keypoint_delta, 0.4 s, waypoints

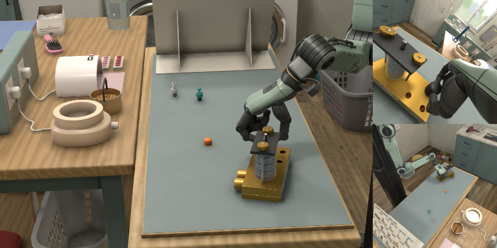R 170 735 1386, 1 100 -2, -99 1 12, 17, tips 22 31 130, 24 81 131, 8 53 85, -14 50 75. Base. Camera 808, -1 44 90, 100 3 0

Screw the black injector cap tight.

R498501499507499499496499500t494497499i506503500m500500500r500500499 B500500500
